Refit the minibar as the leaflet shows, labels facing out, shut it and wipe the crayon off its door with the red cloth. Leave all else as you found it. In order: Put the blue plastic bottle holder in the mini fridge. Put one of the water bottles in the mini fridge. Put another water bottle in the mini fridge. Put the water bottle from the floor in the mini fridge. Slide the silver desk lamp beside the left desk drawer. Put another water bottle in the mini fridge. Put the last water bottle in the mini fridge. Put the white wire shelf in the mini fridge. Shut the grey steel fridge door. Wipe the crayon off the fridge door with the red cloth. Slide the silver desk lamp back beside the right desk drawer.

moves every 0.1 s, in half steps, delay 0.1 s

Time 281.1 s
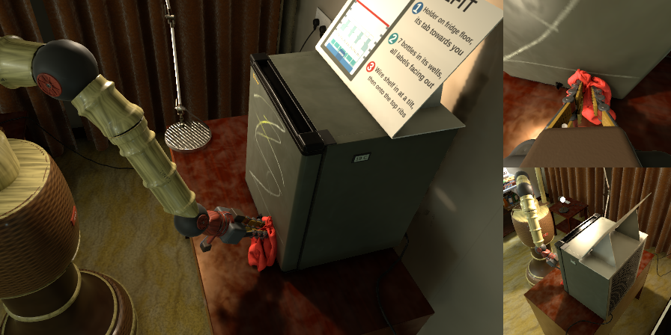C544 R517732427565565539552500414015e418598414

R475490615
R475490615
R475492613
R475492613
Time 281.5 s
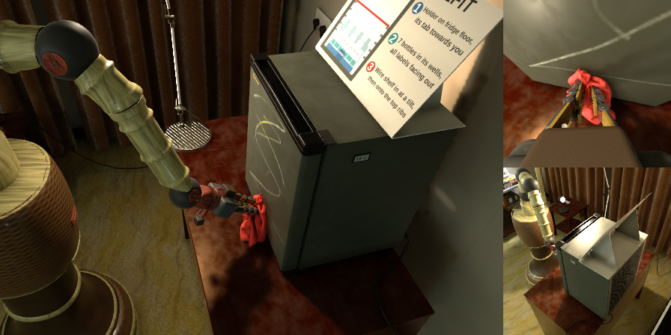C544 R510731451565565539552500415015e414594430

R475492613
R475492613
R474490611
R474492611
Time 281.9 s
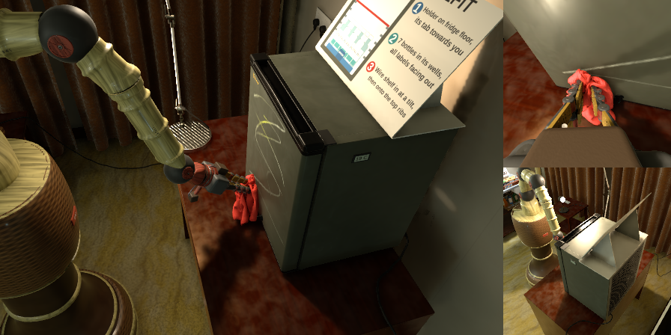C544 R504731473565565539552500414015e410593443

R474492611
R478492598
R496490528
R519488450
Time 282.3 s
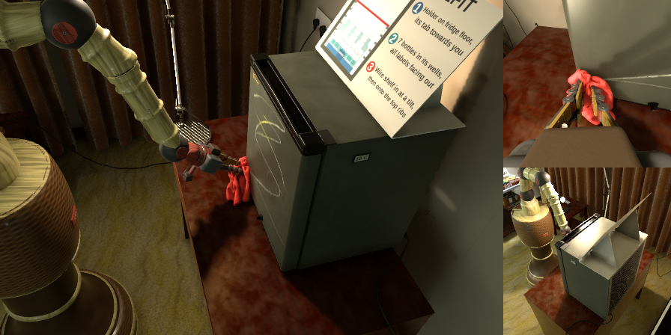C544 R500731490565565539552499415015e407593452

R534488400
R536490389
R536490391
R535488395
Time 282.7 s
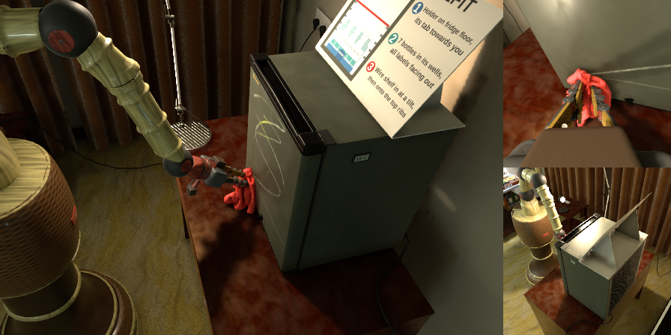C544 R505730468565565541553500415015e411592440

R537488395
R537488393
R539488392
R539488392
